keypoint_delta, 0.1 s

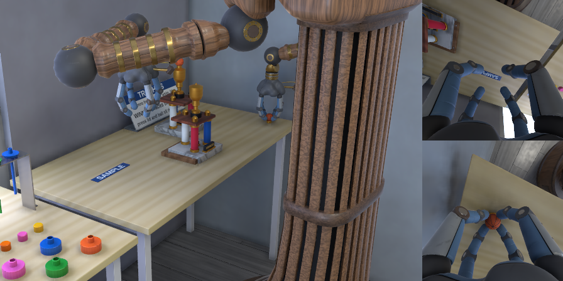R 284 840 2418, 0 100 0, -80 0 -60, 31, tips 0 -25 178, 26 0 178, -1 26 178, -25 0 177. L -229 599 1780, 2 100 6, 57 4 -82, 63, tips 0 41 178, 41 0 179, 0 -42 179, -41 0 179. Base. Camera 874, 1 37 93, 100 -2 0

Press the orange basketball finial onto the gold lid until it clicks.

R500493499488501492511501509t500509496i488500494m501487493r511500495 L500500500497500503502500496t500500500i500500500m500500500r500500500 B500500500
